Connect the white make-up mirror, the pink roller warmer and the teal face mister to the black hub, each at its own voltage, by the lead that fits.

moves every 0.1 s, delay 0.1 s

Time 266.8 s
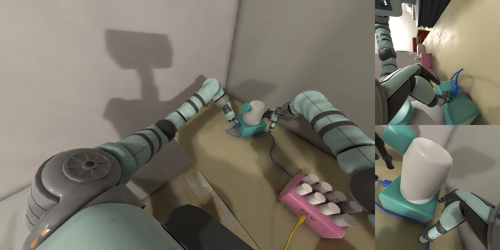C549 R585619351478597486507516599058t513491604i513587604m506537562e582565262 L548616354560579511482500598018t513482604i512439605m506463562e468590323 E535542

hold
R501498495 L502499498 B500500502
R504498492500501500500 L505499496500501500500 B500500505
R508498489500502500500 L509498494500502500500 B501500510
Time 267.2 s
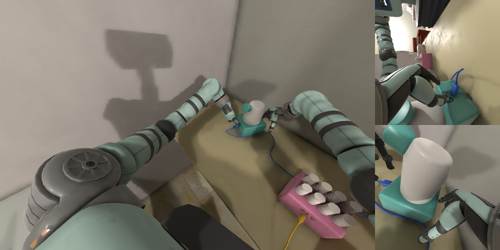C549 R585619351478597486507516599058t513491604i513587604m506537562e584566261 L549616353560579511482500598018t513482604i512439605m506463562e469590322 E535542

R512498487500503500500 L512498492500503500500 B502499514
R513498486500503500500e519503487 L513499491500503500500 B502499516
R513498485500503501500e519502487 L514499491500503500500 B502499517
R512498486500503501500e514503489 L512497491500503500500 B501500516
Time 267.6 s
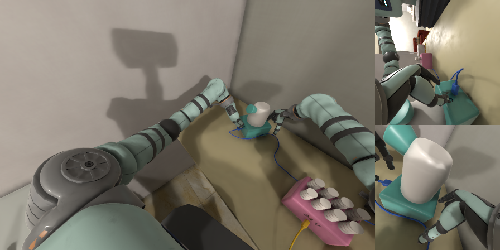C549 R590619346478597487511516598058t513491604i513587604m506537562e593568255 L554616350561579508486500599018t513482604i512439605m506463562e473589322 E535542

R509498489500503500500e508502492 L508497492500502500500 B501500513
R504498493 L504498494 B501500508
R501498496 L502498497501501500500
hold
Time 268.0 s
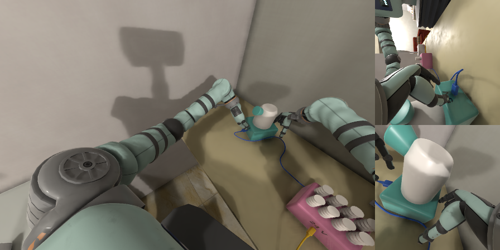C549 R594619343477597488514516598058t513491604i513587604m506537562e596569251 L557616348561579506489500599018t513482604i512439605m506463562e477588322 E535542

L499498499500500500500
hold
hold
R499498500 L497501498500497500500t499499500i500501500
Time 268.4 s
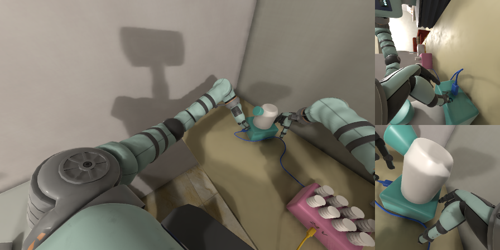C549 R594619342477597488514516598058t513491604i513587604m506537562e596569251 L557616348561579506490500599018t513482604i512439605m506463562e476588322 E535542

R499498502 L496505496500494500500
R499498504500499500500 L495511496500492499500t500490498i501509498
R499498506500498500500 L494516496500492499500t500498500i500502500
R498498507 L496515497500495500500t501496499i501504499
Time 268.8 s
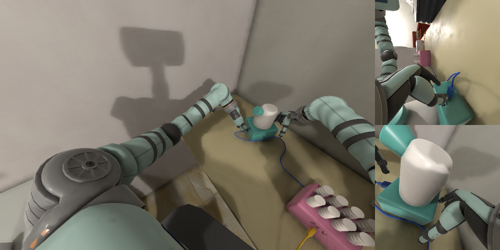C549 R594619345477597487512516598058t513491604i513587604m506537562e593568255 L555621347560579513479500598010t513476604i513444604m506463562e471594319 E535542

R497497507500499500500 L499511498t501485496i502515496m500500498
R497498504500499500500 L500507498t501500500i500501500m500500501
R497498501 L499504499t501490497i501509497m500500499
Lt499508502i499492502m500500501
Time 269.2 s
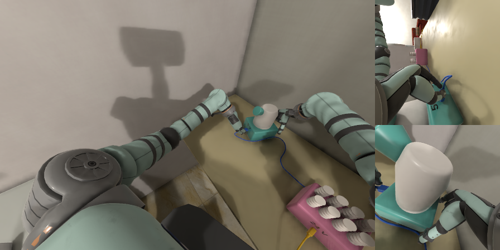C549 R593619348477596487511516598058t513491604i513587604m506537562e588566258 L555625346560579514477500597001t514471602i514451603m506463562e471596317 E535542

Lt499507502
hold
Lt500503501
L500498499
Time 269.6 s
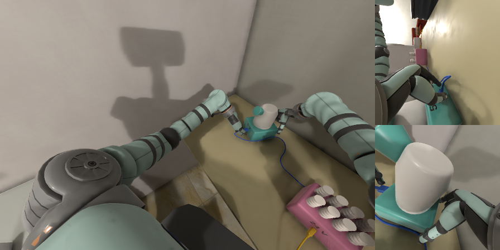C549 R593619348477597487511516598058t513491604i513587605m506537562e588566258 L555625347560579514478500597011t513477605i513445605m506463562e471596317 E535542

hold
Lt500494500i500503501
hold
Lt500494500i500504500
Lt500499500i500506500
Li501506500
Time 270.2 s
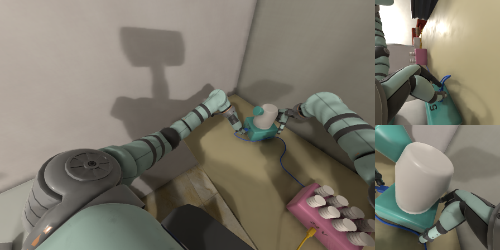C549 R593619348477596487511516598058t513491604i513587605m506537562e588566258 L555625347560579514477500597005t513473605i513448606m506463562e471596317 E535542

Li501506500
Li501507499
Lt500495498i500505498
Lt501488496i501509496m500500498
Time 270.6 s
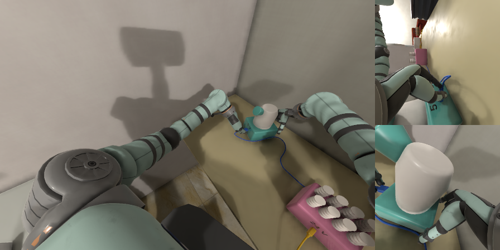C549 R593619348477597487511516598058t513491604i513587604m506537562e588566258 L555625347560579514477500597003t513474605i514454606m506463562e471596317 E535542

Lt501486496i502511495m500500497
hold
Lm500500497
hold
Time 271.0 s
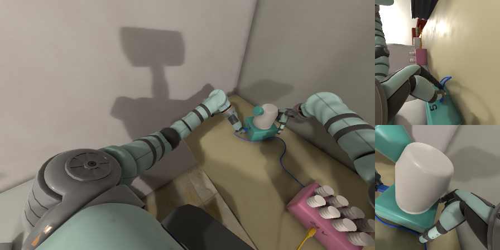C549 R593619348477596487511516598058t513491604i513587604m506537562e588566258 L555625347560579514477500597000t514470604i514455605m506463559e471596317 E535542

Lm500500497
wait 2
Lm500500498
R497498497 L501498499500501500500
L502498500500502500500
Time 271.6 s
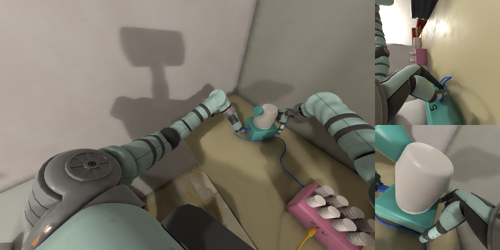C549 R593619348477597487511516598058t513491604i513587604m506537562e588566258 L555625347560579514478500597000t514470604i514455605m506463555e472596318 E535542

R497499498 L502498500500502500500t500488496i502512495m500499498
R496499498 L502499500500502500500t500486495i503514494
R495499497 L503499501500503500500t500484494i503516493
R495499497i503498501 L503499501500503500500t500482493i501519491
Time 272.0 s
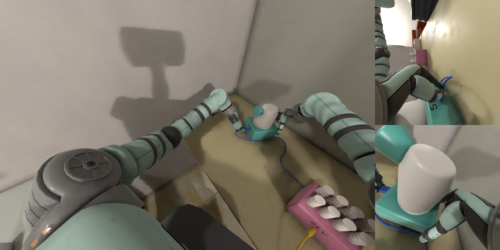C549 R592619348477597487512516598059t513491604i511589604m506537562e589566258 L556625347560579512481500598000t516470604i519456605m506462553e474594318 E535542

R495499497 L502498499500502499500t499479491i499519490
R494499498500498500500i505496502 L503497499501502499500t501478490i502522488
R495499498i506494503 Lt502477490i504522488
hold
